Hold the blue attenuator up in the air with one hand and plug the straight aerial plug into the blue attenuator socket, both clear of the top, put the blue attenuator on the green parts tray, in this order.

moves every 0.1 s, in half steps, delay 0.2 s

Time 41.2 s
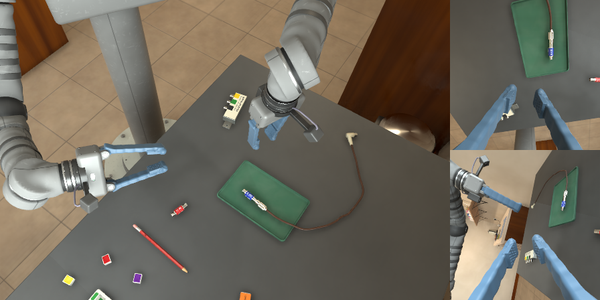C559 R469669347592520535502585447026e362686387 L523671361492599511415499447030e548611435

hold
hold
hold
hold
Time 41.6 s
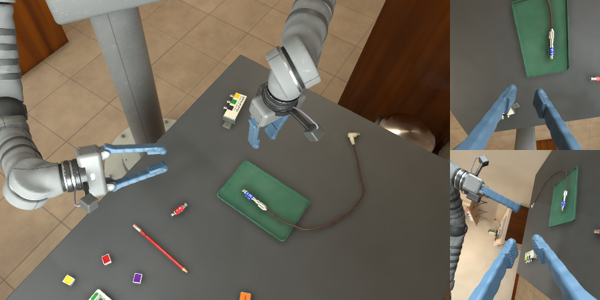C559 R469669347592520535502585447026e362686387 L523671361492599512415500447030e548611435

hold
hold
hold
hold
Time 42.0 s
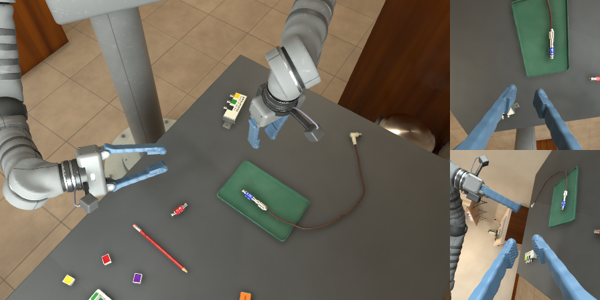C559 R469669347592520535502585447026e362686387 L523671361492599512415500447030e548611435

hold
hold
hold
hold
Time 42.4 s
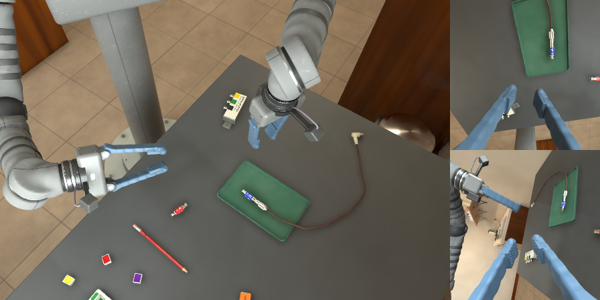C559 R469669347592520535502585447026e362686387 L523671361492599512415500447030e548611435

hold
hold
hold
hold
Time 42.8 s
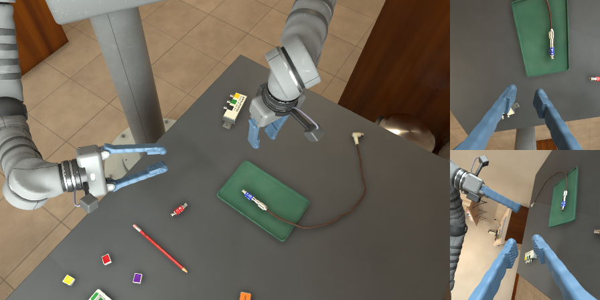C559 R469669347592520535502585447026e362686387 L523671361492599512415500447030e548611435

hold
hold
hold
hold
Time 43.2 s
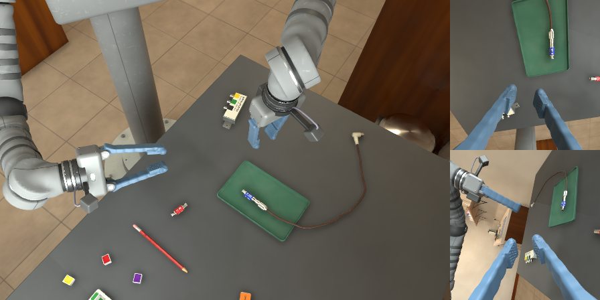C559 R469669347592520535502585447026e362686387 L523671361492599512415500447030e548611435

hold
hold
hold
hold
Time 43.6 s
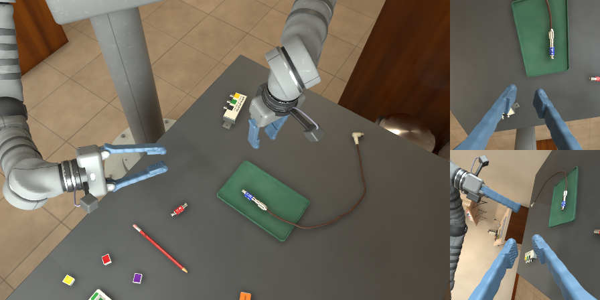C559 R469669347592520535502585447026e362686387 L523671361492599512415500447030e548611435

done
